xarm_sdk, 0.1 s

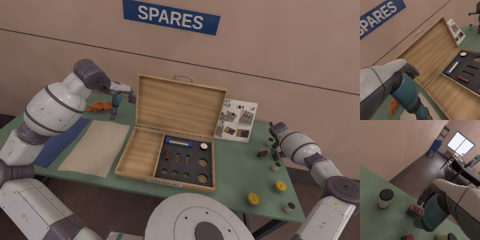R 874 -615 49, 0 0 -100, 0 -100 0, 37, tips 21 29 153, 30 87 155, 5 86 154. L 680 378 382, 1 0 -100, -94 33 -1, 119, tips 21 14 152, 30 -130 154, 6 -130 154. Base. Camera 62 102 928, 74 0 -67, 11 -98 13
right.set_servo_cartesian([873.8, -615.0, 49.4, -179.9, -0.3, 0.0])
right.set_gripper_position(265)
right.move_thumb(21.0, 29.0, 153.1)
right.move_index(29.9, 86.5, 154.9)
right.move_middle(5.3, 86.4, 154.4)
left.set_servo_cartesian([680.3, 377.7, 381.6, -179.5, 0.0, -109.5])
left.set_gripper_position(850)
left.move_thumb(21.4, 13.7, 151.9)
left.move_index(29.9, -129.6, 153.6)
left.move_middle(5.8, -130.1, 154.5)
base.move(0.0, 0.0, 0.0)

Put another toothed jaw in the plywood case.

right.set_servo_cartesian([873.9, -615.0, 43.9, -179.6, -0.6, 0.0])
right.set_gripper_position(266)
right.move_thumb(20.9, 29.4, 153.1)
right.move_index(29.9, 86.7, 154.2)
left.set_servo_cartesian([680.3, 377.6, 381.6, -179.5, 0.0, -109.5])
left.move_thumb(21.5, 13.6, 151.9)
base.move(0.1, -0.1, 0.0)
